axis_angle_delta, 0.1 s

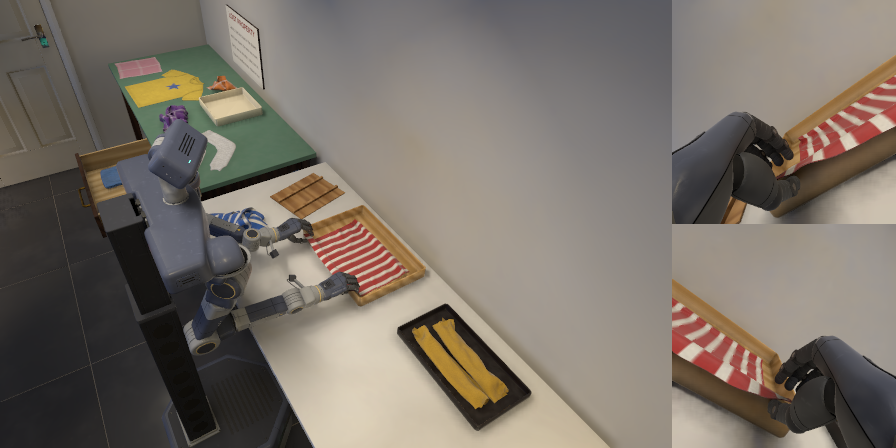R 502 -147 864, 68 0 -73, 73 0 68, 20, tips 15 29 125, 21 64 125, 4 64 125, -13 65 121, -27 66 109. L 498 161 864, 68 0 -73, -73 0 -68, 20, tips 15 -29 124, 21 -64 126, 4 -64 125, -13 -65 122, -28 -67 110. Base. Camera -112 -1096 2159, 38 65 -66, 86 -51 0

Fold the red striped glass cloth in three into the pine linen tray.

right position: -0.1 0.0 -0.4; rotation: 0.08 -1.00 0.00 1.6; thumb: 0.0 0.0 0.0; index: 0.0 0.0 0.0; middle: 0.0 0.0 0.0; ring: 0.0 0.0 0.0; little: 0.0 0.0 0.0
left position: 0.0 0.0 -0.4; rotation: 0.09 -1.00 0.01 1.7; gripper: 2.0; thumb: 0.0 0.0 0.0; index: 0.0 0.0 0.0; middle: 0.0 0.0 0.0; ring: 0.0 0.0 0.0; little: 0.0 0.0 0.0
base: 0.0 0.0 0.0
